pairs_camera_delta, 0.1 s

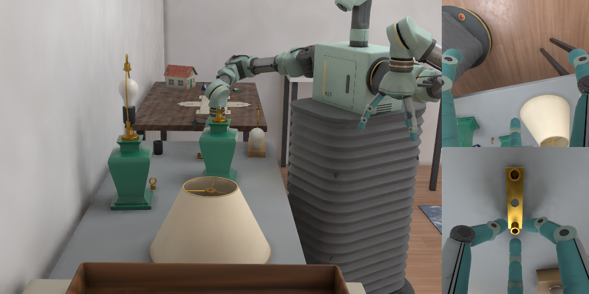R -15 21 2172, -1 95 30, 66 -23 72, 26, tips 0 -21 147, 19 10 147, -18 10 147. L 453 -51 1452, -1 95 30, 29 29 -91, 142, tips 0 82 147, 71 -41 147, -71 -41 147. Base. Camera 1421, 1 -95 -30

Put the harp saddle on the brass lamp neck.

R: position x=+0 y=+7 z=+3 rotation rx=-0.4 ry=+0.0 rz=+0.0 index index_x=+0 index_y=+0 index_z=+0 middle middle_x=+0 middle_y=+0 middle_z=+0 | L: position x=+0 y=+0 z=+0 | base forward=+0 left=+0 turn_left=+0.0
